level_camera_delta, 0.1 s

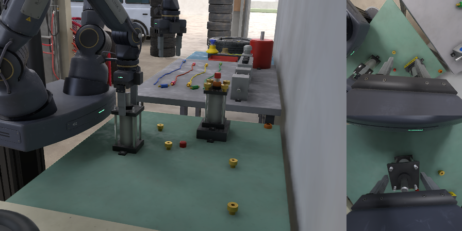R -133 333 1035, 0 100 0, 25 0 97, 89. L -8 201 1283, 0 100 0, 88 0 47, 60. Base. Camera 473, 1 33 95, 100 -3 0

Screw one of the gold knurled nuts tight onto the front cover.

R500462500500500500500 L500500500 B500500500
